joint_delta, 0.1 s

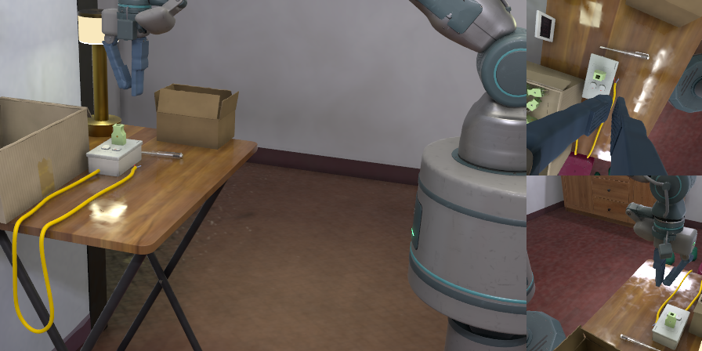R joints -6 48 61 2 69 -87, 729 79 166, 1 4 -100, -100 -3 -1, 5. Torso joints 19. Camera 105 1354 505, 25 -91 -34, -96 -28 4

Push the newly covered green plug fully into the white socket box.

R501434587500480499532
